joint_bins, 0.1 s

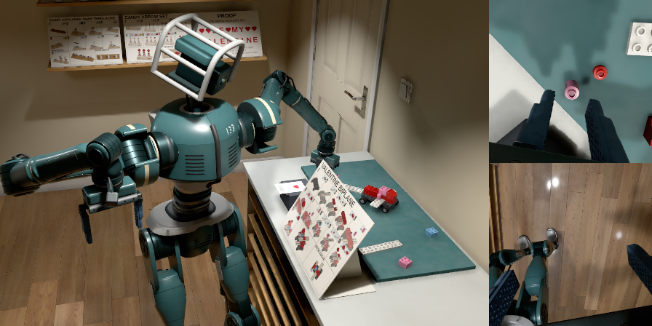R joints 135 80 -103 114 -69 114 -141, 330 -380 417, 0 0 -100, -2 -100 0, 110. L joints 78 140 -129 89 105 -44 46, -83 633 59, 1 0 -100, 95 30 1, 32. Torso joints 470. Base. Camera 1366 -686 1136, -75 48 -46, 53 85 1

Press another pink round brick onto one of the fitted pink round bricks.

128 128 128 128 128 128 128 255 132 126 124 125 128 129 127 75 128 128 128 128
